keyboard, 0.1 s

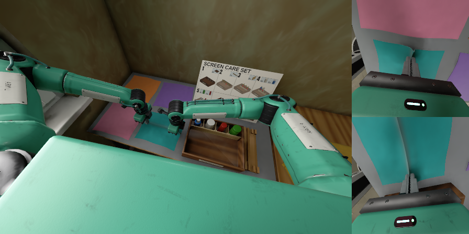R 0 621 296, -1 100 0, 34 0 94, 2. L -177 621 359, 0 100 -1, 35 1 94, 2. Base. Head 12 57. Camera 655, 0 84 54, 100 0 0

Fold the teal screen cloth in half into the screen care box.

R> a1 r13 x2 L> r12 x1
